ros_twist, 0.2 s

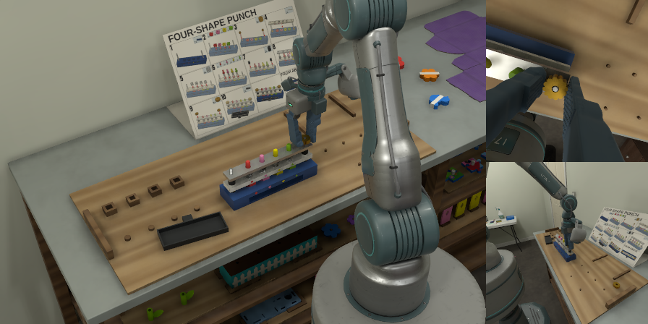R 468 -206 112, 0 0 -100, -14 -99 0, 28. Base. Camera -482 761 1174, 60 -47 -65, -64 -77 -4

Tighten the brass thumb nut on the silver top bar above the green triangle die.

twist: {linear: {x: 0.000, y: 0.000, z: 0.000}, angular: {x: 0.00, y: 0.00, z: 0.00}}
gripper: {position: 0.043}
cmd_vel: {linear: {x: 0.000, y: 0.000}, angular: {z: 0.00}}
